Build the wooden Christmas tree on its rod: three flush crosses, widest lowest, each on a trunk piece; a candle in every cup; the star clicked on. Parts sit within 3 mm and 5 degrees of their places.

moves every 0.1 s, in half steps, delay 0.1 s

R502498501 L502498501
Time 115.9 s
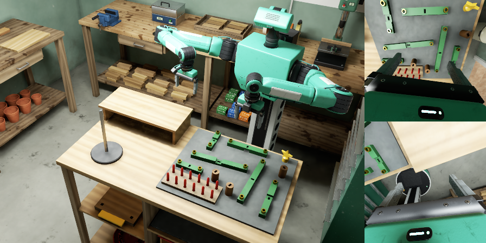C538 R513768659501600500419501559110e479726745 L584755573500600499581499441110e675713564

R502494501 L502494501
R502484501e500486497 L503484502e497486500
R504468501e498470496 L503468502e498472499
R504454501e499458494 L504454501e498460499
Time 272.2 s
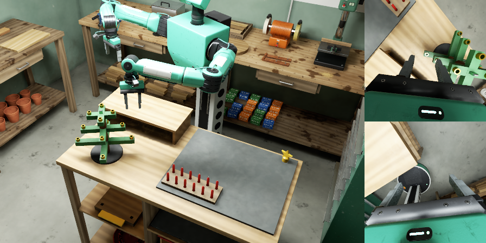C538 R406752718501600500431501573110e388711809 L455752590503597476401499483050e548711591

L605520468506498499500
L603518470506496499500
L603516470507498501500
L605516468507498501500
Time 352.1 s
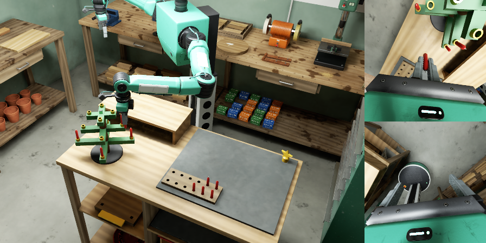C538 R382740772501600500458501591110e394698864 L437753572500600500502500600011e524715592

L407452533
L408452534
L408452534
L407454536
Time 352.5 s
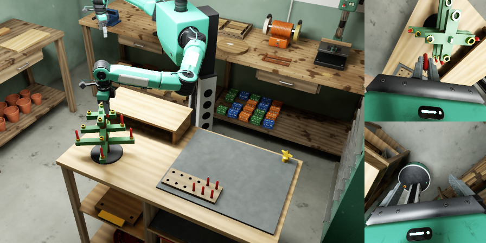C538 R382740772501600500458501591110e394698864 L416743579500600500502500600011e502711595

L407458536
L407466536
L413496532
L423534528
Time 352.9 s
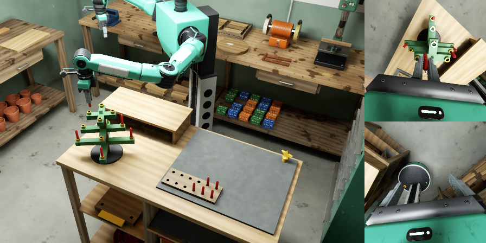C538 R382740772501600500458501591110e394698864 L395735586500600500502500600011e481707603

L451568517
L478590508
L497598500
L504594501
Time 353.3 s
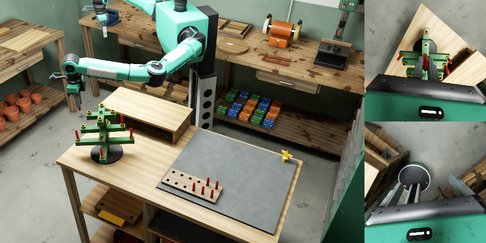C538 R382740772501600500458501591110e394698864 L385751590500600500502500600011e476714605

L504578501
L503556502
L502530501
hold
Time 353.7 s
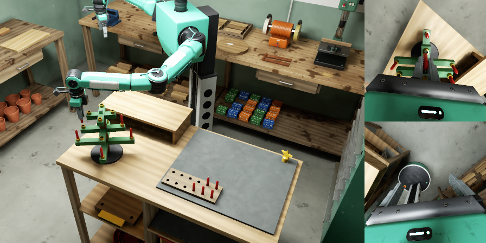C538 R382740772501600500458501591110e394698864 L385767589500600500502500600011e477720605

L504498501
hold
hold
L505506504
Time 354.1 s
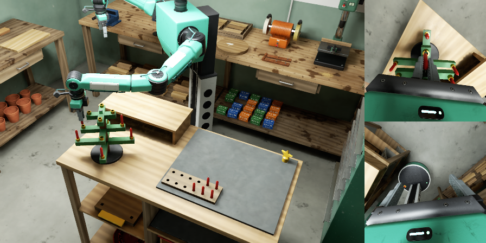C538 R382740772501600500458501591110e394698864 L385767589500600500502500600011e478720605

L505514507
L505518504
L503518502
L502520501
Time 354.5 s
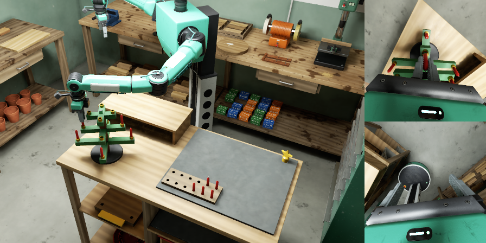C538 R382740772501600500458501591110e394698864 L386771590500600500502500600011e478722604

L502520501
L503512502
hold
hold
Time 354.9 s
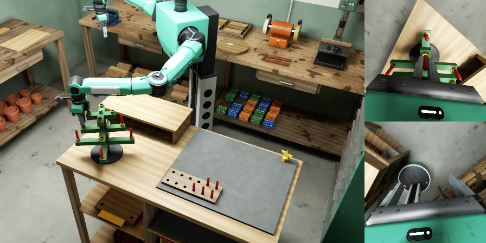C538 R382740772501600500458501591110e394698864 L386774590500600500502500600011e478723604

hold
hold
L503498500
L506500499
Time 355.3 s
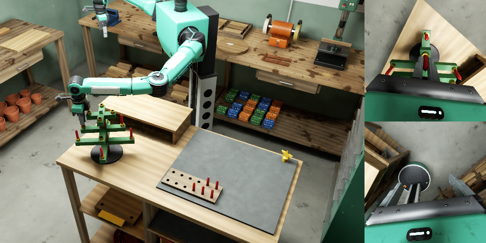C538 R382740772501600500458501591110e394698864 L386774590500600500502500600011e478723604

hold
hold
L506500499501500498517
hold
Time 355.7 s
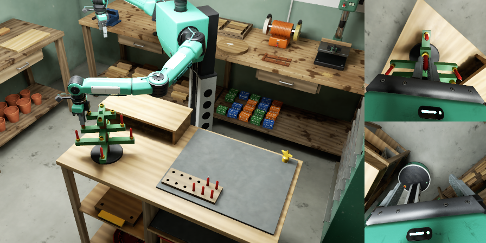C538 R382740772501600500458501591110e394698864 L386774590500600500502500600025e479723604

hold
hold
L502492501
L502472501
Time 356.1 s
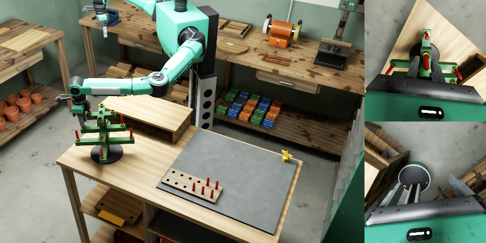C538 R382740772501600500458501591110e394698864 L386774590500600500502500600028e478723604

L502448501
L503428502
L503414502
L504404501
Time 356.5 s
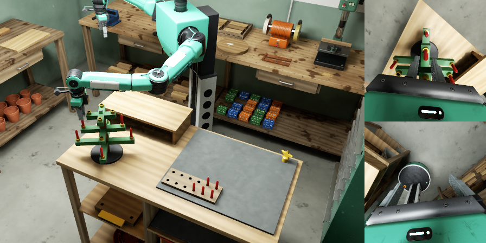C538 R382740772501600500458501591110e394698864 L386757590500600500502500600028e478717604

L511400496500498500500
L538420484500488500500e520460491
L567452471500480500500
L585492461500474500500
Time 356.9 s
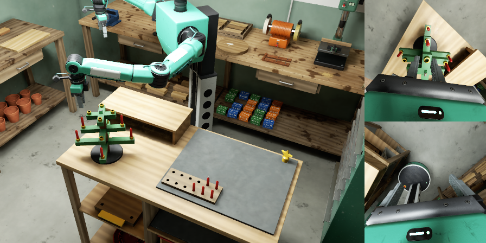C538 R382740772501600499458501591110e394698864 L396743585500600500492500600028e484710601

L592524458500472500500
L593540457500470500500
L591540460501470498500
L590538462501470498500
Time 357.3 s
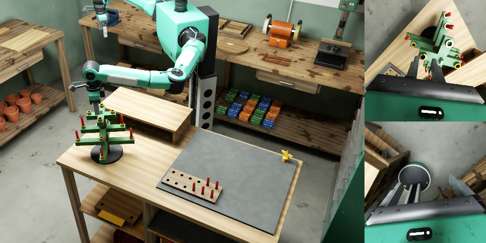C538 R382740772501600500458501591110e394698864 L416752576500600500469500595028e503714595

L590538462500470500500
L592538461500472500500
L594538460500472500500
L592538458500470500500
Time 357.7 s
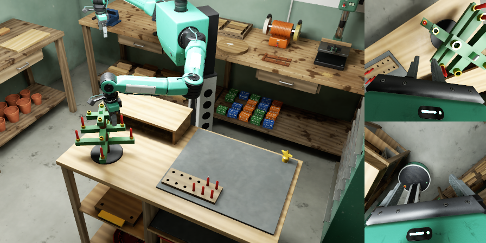C538 R382740772501600500458501591110e394698864 L433759568500600500452500588028e522717592

L591538460502470501500
L590538462500470500500
L590538462501472498500
L591538460501472498500
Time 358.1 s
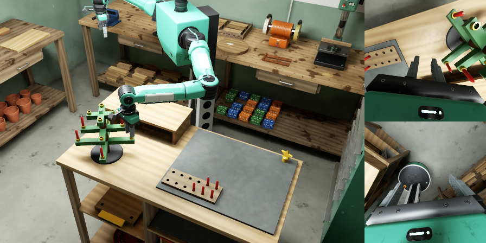C538 R382740772501600500458501591110e394698864 L453768559500600500433500574028e539718593

L591538460500470500500
L592538461500470500500
L591538463500472500500
L590536462500472500500
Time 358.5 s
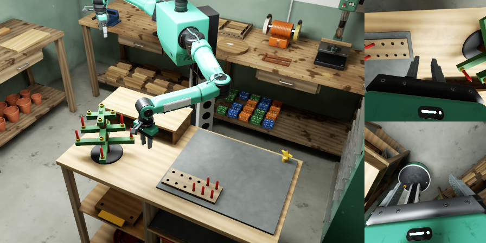C538 R382739772501600500458501591110e394698864 L472777550500600501418500558028e553717596

L591536460500470500500
L591538460498470499500
L591538460498470499500
L591538460499470502500
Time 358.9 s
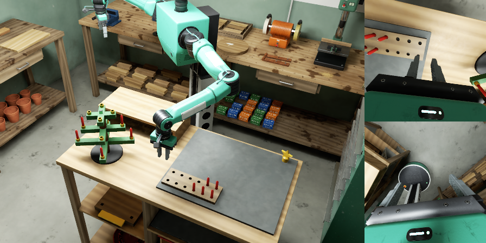C538 R382740772501600500458501591110e394698864 L492786541500600500407500538028e563715599

L591538460499472502500
L590536462500472500500
L590538462500470500500
L588536463498470499500
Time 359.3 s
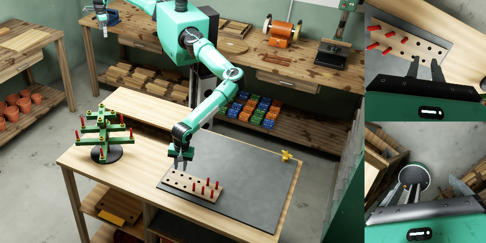C538 R382740772501600500458501591110e394698864 L514796530500600501401500514028e568713601

L582538465498474499500
L553540478498484499500
L525540492498492499500
L507524501
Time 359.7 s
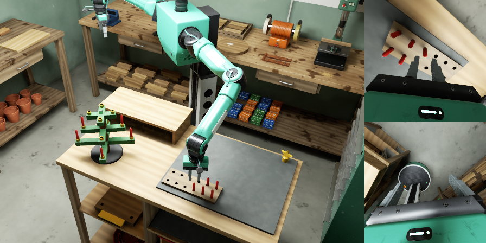C538 R382739772501600500458501591110e394698864 L524804526500600500400500503028e567714601

hold
hold
hold
hold
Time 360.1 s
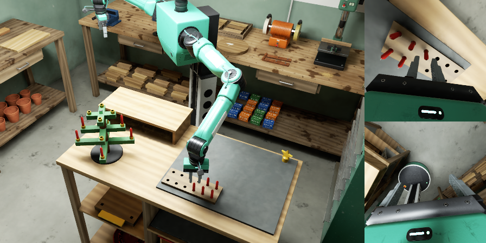C538 R382740772501600500458501591110e394698864 L524805526500600500400500503028e567714601

hold
L499498502
L498496503
hold
hold
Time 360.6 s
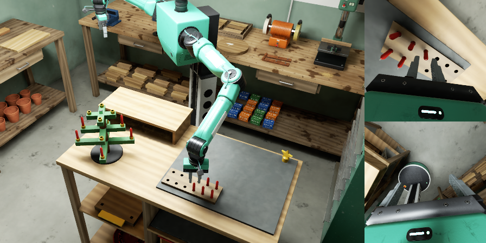C538 R382740772501600500458501591110e394698864 L524805526500600500400500503028e567714601

hold
L500516503
L500534503
L499540502
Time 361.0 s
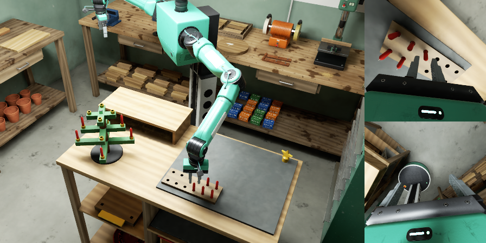C538 R382740772501600500458501591110e394698864 L523810526501600500400501503028e565715600

L500538503
L502532504
L500522503499500502500
L500510503
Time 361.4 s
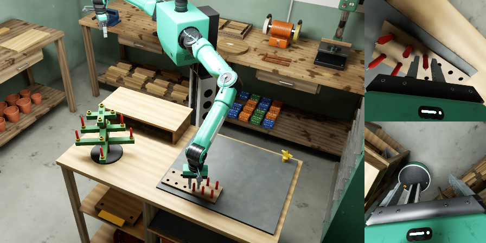C538 R382740772501600500458501591110e394698864 L523817526500600500400500503028e562718599

hold
L502496501500500500500
hold
L500496503
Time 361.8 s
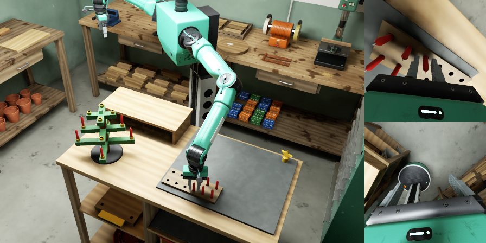C538 R382740772501600500458501591110e394698864 L523817526500600500400500503028e562718599

L500496503500500500472
hold
hold
hold
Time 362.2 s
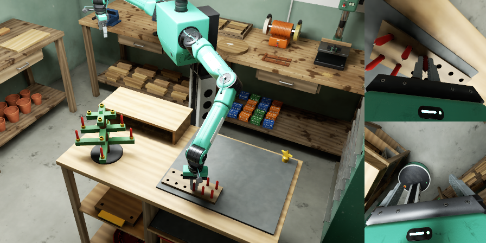C538 R382740772501600500458501591110e394698864 L523817526500600500400500503011e562718599

L502494504
L502470504
L500442503
L493424505
L483420509
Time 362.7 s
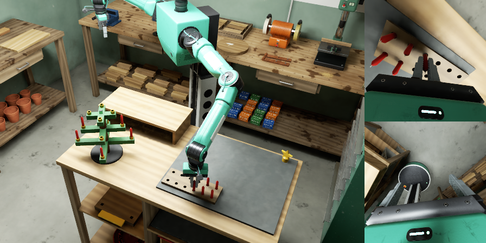C538 R382740772501600500458501591110e394698864 L523807526500600500400500503011e566715601

L457428519
L431440529
L413454535
L405462539
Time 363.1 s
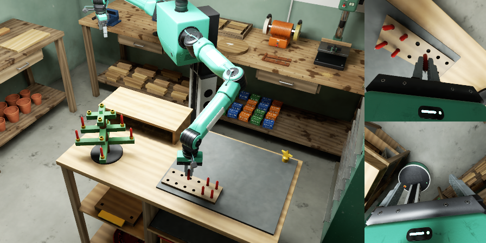C538 R382740772501600500458501591110e394698864 L509794532500600500400500503011e566714601

L402466542
L402466542
L402466539
Re500500500 L402468539e448510482
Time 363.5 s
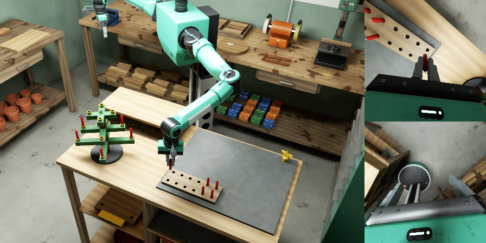C538 R382740772501600500458501591110e394698864 L488787540500600500400500503011e559717598

L401468541
L398462541
L402468542
L403468541502502501500
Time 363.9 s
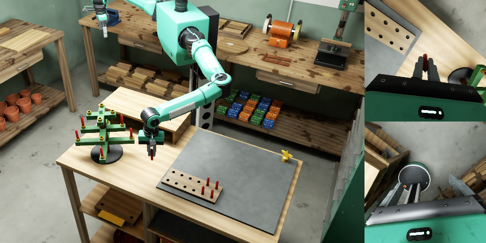C538 R382740772501600500458501591110e394698864 L468781547500600500400500503011e547718594

L403466541
L403466541
L403466541
L402466539
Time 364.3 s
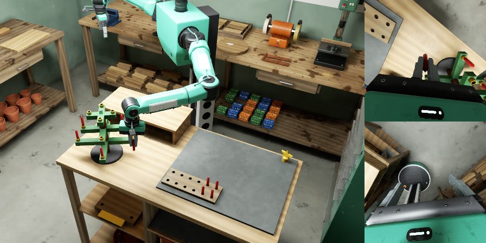C538 R382740772501600500458501591110e394698864 L444773556500600501400500503011e530720592

L401466541
L402466542
L405468539e406488509
L412472537
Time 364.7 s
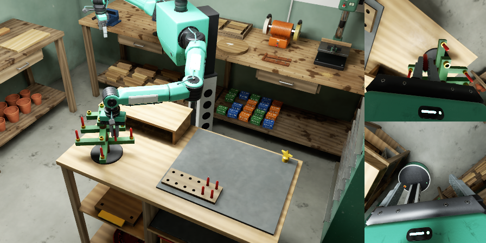C538 R382740772501600500458501591110e394698864 L422767565500600501400500503011e511719593

L436490528
L462510518
L487512507
L499504502
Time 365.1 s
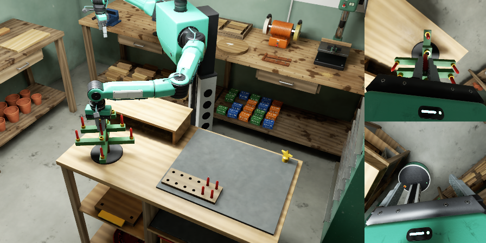C538 R382740772501600500458501591110e394698864 L412767569500600500400500503011e502719595

hold
hold
hold
hold
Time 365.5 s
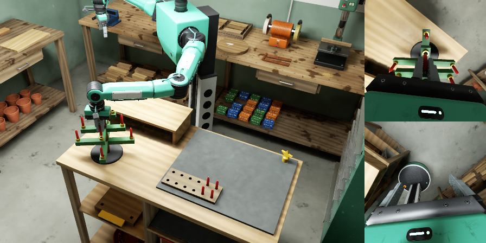C538 R382740772501600500458501591110e394698864 L412767568500600500400500503011e502719595

L500506503
L499514504498498499500
L499518504
L500518503500500500500
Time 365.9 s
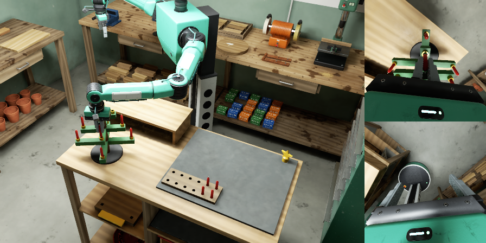C538 R382740772501600500458501591110e394698864 L412771569500600500400500503011e501720595

L502518501
L503518502
L503510502
L502502501
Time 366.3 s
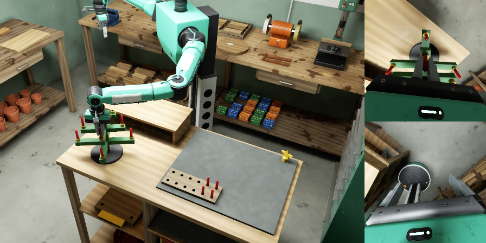C538 R382740772501600500458501591110e394698864 L412774569500600500400500503011e501722595

hold
hold
L500498503500500500517
hold
L503498502
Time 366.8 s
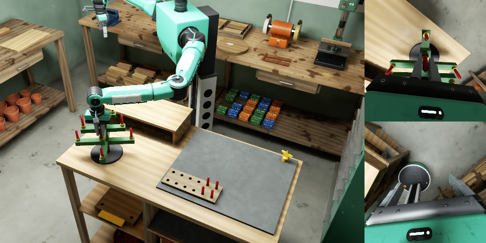C538 R382740772501600500458501591110e394698864 L411774569500600500400500503028e501722595

hold
L503492502
L502472501
L502448501
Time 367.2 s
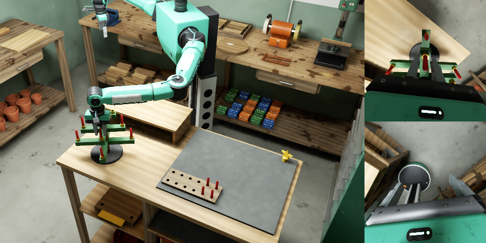C538 R382740772501600500458501591110e394698864 L412772569500600500400500503028e501721595

L503430502
L513430500
L546462491
L583500479500498500500
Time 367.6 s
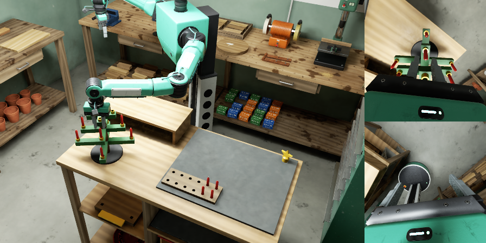C538 R382740772501600499458501591110e394698864 L416760568500600500400500503028e505717594

L604522473
L605526471500498500500
L602528474
L600528478500498500500
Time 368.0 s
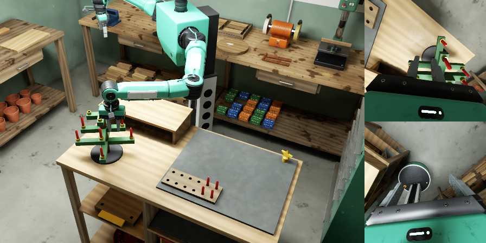C538 R383739772501600500458501591110e394698864 L438765562500600500400500501028e526718592

L603526477
L602526474
L602526474501498498500
L604526476
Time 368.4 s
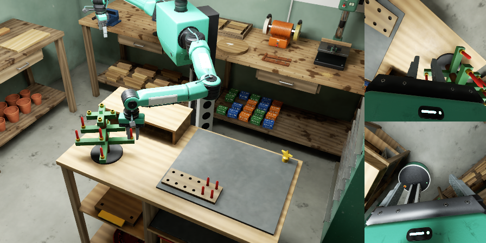C538 R382740772501600500458501591110e394698864 L460772556500600500400500500028e545718594

L601528476500498500500
L601528476
L604526476500498500500
L601524476500496500500
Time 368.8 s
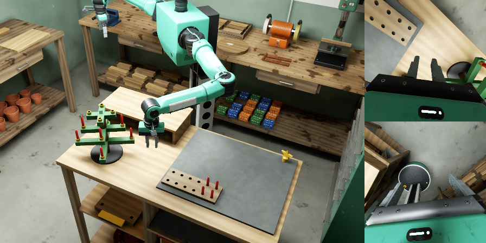C538 R382740772501600500458501591110e394698864 L482778550500600500400500499028e561715599

L601526476
L602526474
L602526474500498500500
L601526476e544492522
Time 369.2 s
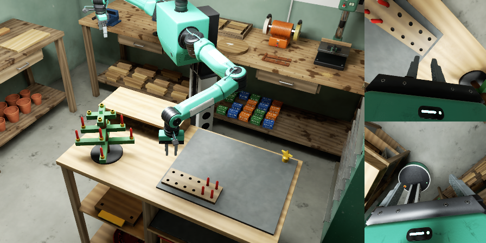C538 R382740772501600500458501591110e394698864 L504785544500600500400500497028e573711604

L601526476500498500500e538494523
L601526476
L604526476498498499500
L598528476
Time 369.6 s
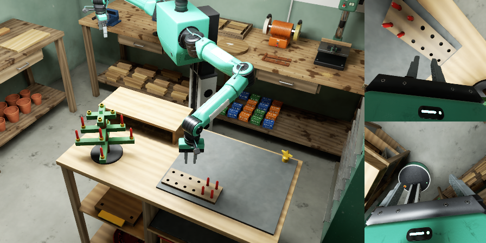C538 R382740772501600500458501591110e394698864 L527791538500600501400500496028e581709609

L582538481497498500500
L560548486
L533550493500498500500
L511544499
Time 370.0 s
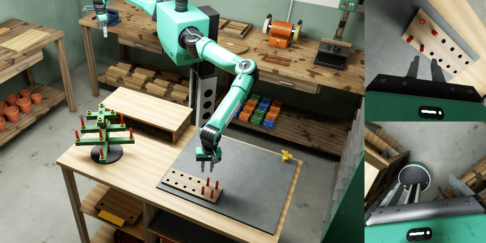C538 R382739772501600500458501591110e394698864 L540800535500600500400500495028e581709609

L502526501
hold
hold
hold
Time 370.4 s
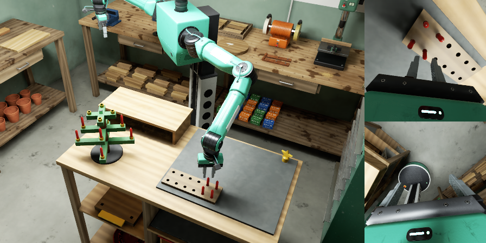C538 R382740772501600500458501591110e394698864 L540805535500600500400500494028e580709608

hold
hold
L500516503
L502534504
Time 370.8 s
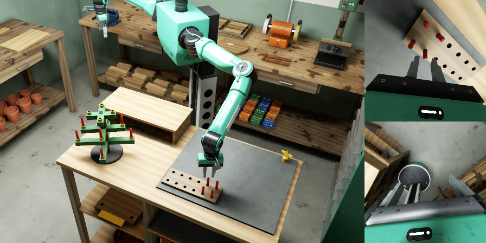C538 R382740772501600500458501591110e394698864 L540805535500600500400500494028e579709608

L500540503
L500538503
L502532504
L503522502
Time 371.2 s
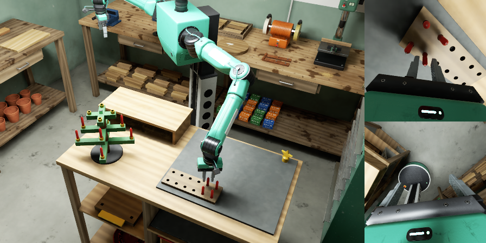C538 R382740772501600500458501591110e394698864 L540815535500600500400500494028e576711606

L500510503
hold
L500498503
hold
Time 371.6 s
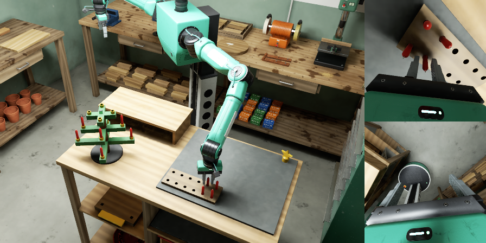C538 R382740772501600500458501591110e394698864 L540817535500600500400500494028e575711605

L502498501500500500472
hold
hold
L502496504
L502492504
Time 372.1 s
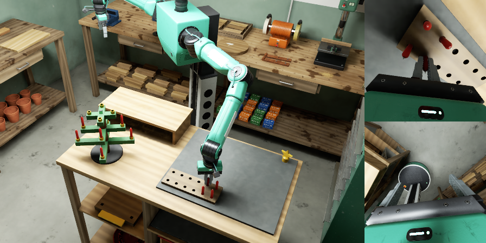C538 R382740772501600500458501591110e394698864 L540817535500600500400500494011e575711605

L500470503
L498444503e526494516
L493424505
L485418509
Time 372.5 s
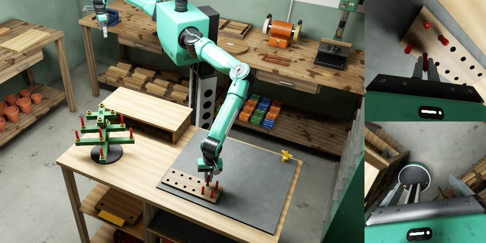C538 R382740772501600500458501591110e394698864 L540809535500600500400500494011e580710608

L459424519
L435434527
L417446533
L408454539
